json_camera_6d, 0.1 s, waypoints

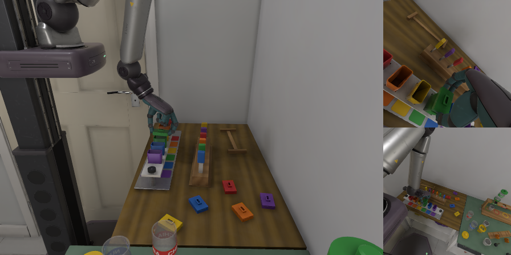R -109 10 870, -9 94 32, 100 10 -1, 48, tips 14 15 124, 23 78 125, 6 77 125, -10 43 56, -22 41 51. Camera 493, 1 -91 -42
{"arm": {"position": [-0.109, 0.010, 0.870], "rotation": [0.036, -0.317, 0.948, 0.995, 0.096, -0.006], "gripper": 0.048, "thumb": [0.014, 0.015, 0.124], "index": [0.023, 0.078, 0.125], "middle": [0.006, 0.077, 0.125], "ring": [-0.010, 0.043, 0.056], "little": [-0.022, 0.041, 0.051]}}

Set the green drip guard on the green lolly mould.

{"arm": {"position": [-0.109, 0.018, 0.874], "rotation": [0.033, -0.297, 0.954, 0.995, 0.105, -0.002], "gripper": 0.033, "thumb": [0.015, 0.039, 0.119], "index": [0.022, 0.066, 0.123], "middle": [0.005, 0.064, 0.122], "ring": [-0.010, 0.043, 0.056], "little": [-0.021, 0.041, 0.052]}}
